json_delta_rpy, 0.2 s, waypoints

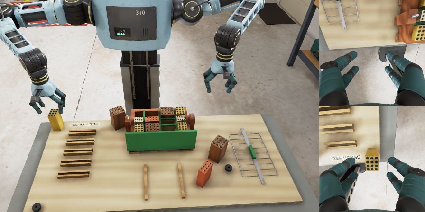R 370 -311 979, 0 1 -100, 2 -100 -1, 67, tips 19 -42 131, 19 41 131, -19 41 131, -19 -41 131. L 293 349 1038, 0 0 -100, 0 -100 0, 59, tips 19 38 131, 19 -38 131, -19 -38 131, -19 38 131. Base. Camera 1120 138 1681, -74 -2 -67, -3 100 0

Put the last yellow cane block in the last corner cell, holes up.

{"right": {"position": {"x": -0.6, "y": -0.3, "z": -10.3}, "rotation": {"roll": -0.2, "pitch": -0.1, "yaw": 0.1}, "thumb": {"thumb_x": 0.0, "thumb_y": -0.5, "thumb_z": -0.2}, "index": {"index_x": 0.0, "index_y": 0.3, "index_z": 0.0}, "middle": {"middle_x": 0.0, "middle_y": 0.8, "middle_z": -0.2}, "ring": {"ring_x": 0.0, "ring_y": -0.7, "ring_z": -0.2}}, "left": {"position": {"x": 0.0, "y": 0.1, "z": -0.1}, "grip": 0.54, "thumb": {"thumb_x": 0.0, "thumb_y": 0.2, "thumb_z": 0.0}, "index": {"index_x": 0.0, "index_y": -0.6, "index_z": 0.2}, "middle": {"middle_x": 0.0, "middle_y": -0.6, "middle_z": 0.2}, "ring": {"ring_x": 0.0, "ring_y": 0.4, "ring_z": 0.0}}}
